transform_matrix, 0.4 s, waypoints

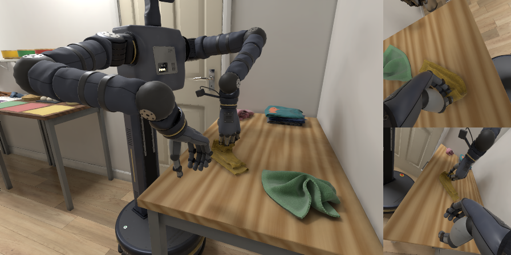R 506 -298 897, -1 0 -100, -8 100 0, 34, tips 15 22 124, 21 71 125, 4 72 125, -13 72 122, -28 74 109. L 420 -1 858, -35 42 -84, -52 65 55, 1, tips 16 -40 124, 22 -57 126, 4 -56 125, -13 -50 122, -28 -52 109. Base. Camera 839 -647 1172, -63 71 -32, 75 66 -2
right matrix: -0.997 -0.080 -0.006 0.506 -0.079 0.997 -0.004 -0.298 0.006 -0.003 -1.000 0.897; gripper: 0.034; thumb: 0.015 0.022 0.124; index: 0.021 0.071 0.125; middle: 0.004 0.072 0.125; ring: -0.013 0.072 0.122; little: -0.028 0.074 0.109
left matrix: -0.779 -0.524 -0.345 0.420 -0.627 0.654 0.423 -0.001 0.004 0.546 -0.838 0.858; gripper: 0.001; thumb: 0.016 -0.040 0.124; index: 0.022 -0.057 0.126; middle: 0.004 -0.056 0.125; ring: -0.013 -0.050 0.122; little: -0.028 -0.052 0.109
base: 0.000 0.000 0.000

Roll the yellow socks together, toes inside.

right matrix: -0.997 -0.080 -0.006 0.506 -0.080 0.997 -0.004 -0.298 0.006 -0.003 -1.000 0.898; gripper: 0.035
left matrix: -0.747 -0.481 -0.459 0.424 -0.665 0.538 0.518 -0.005 -0.002 0.692 -0.722 0.857; gripper: 0.000; thumb: 0.019 -0.071 0.108; index: 0.020 -0.038 0.118; middle: 0.005 -0.046 0.120; ring: -0.013 -0.049 0.122
